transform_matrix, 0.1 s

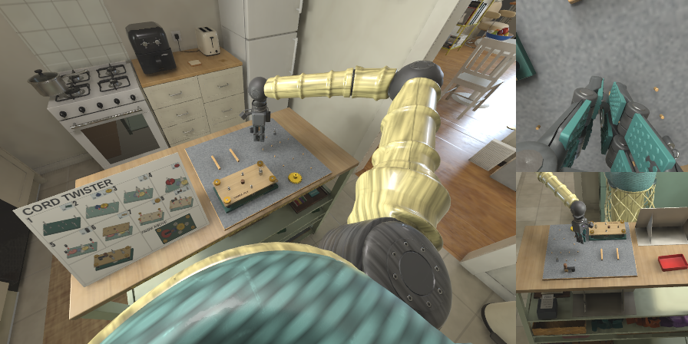R 685 -469 1015, -2 1 -100, 76 -64 -2, 10. Base. Head -36 50. Camera 113 -47 1594, 52 -38 -76, -59 -81 0
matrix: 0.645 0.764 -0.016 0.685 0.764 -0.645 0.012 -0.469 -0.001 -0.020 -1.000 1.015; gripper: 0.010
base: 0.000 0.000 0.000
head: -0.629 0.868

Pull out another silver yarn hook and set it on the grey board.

matrix: 0.433 0.901 -0.004 0.714 0.901 -0.433 0.000 -0.514 -0.002 -0.003 -1.000 1.006; gripper: 0.000
